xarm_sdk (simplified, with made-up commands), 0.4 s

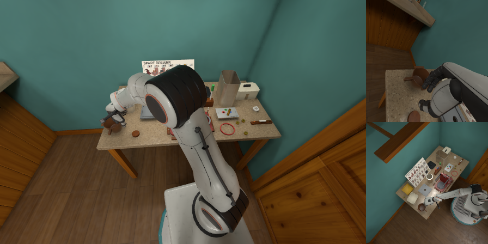R 626 384 137, 4 1 -100, 81 58 3, 34, tips 21 39 177, 34 94 178, 9 94 178, -14 57 94, -31 56 85. Base. Camera 16 139 785, 62 -15 -77, -24 -97 0
arm.set_servo_cartesian([626.4, 383.8, 136.6, 178.1, 0.9, 125.6])
arm.set_gripper_position(213)
arm.move_thumb(21.4, 39.0, 176.8)
arm.move_index(33.5, 94.4, 178.2)
arm.move_middle(8.7, 94.5, 178.2)
arm.move_ring(-14.3, 56.8, 93.9)
arm.move_little(-30.6, 55.5, 84.9)
base.move(0.0, 0.0, 0.0)

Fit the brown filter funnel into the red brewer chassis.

arm.set_servo_cartesian([626.9, 417.4, 142.4, 179.0, 0.4, 140.5])
arm.set_gripper_position(211)
arm.move_thumb(21.7, 39.0, 176.1)
arm.move_index(33.3, 94.0, 177.6)
arm.move_middle(8.6, 94.1, 177.8)
arm.move_ring(-14.3, 56.8, 94.0)
arm.move_little(-30.3, 55.6, 85.1)
